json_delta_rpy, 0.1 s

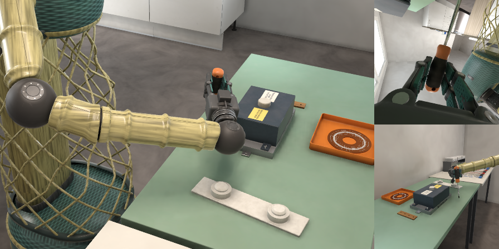R 662 -131 1004, -48 87 14, -86 -50 10, 32. Camera 1088 -1362 1701, -32 78 -54, 92 40 3

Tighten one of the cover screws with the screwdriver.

{"arm": {"position": {"x": -0.5, "y": 0.9, "z": -8.9}, "rotation": {"roll": 1.4, "pitch": -0.6, "yaw": 0.0}, "grip": 0.24}}
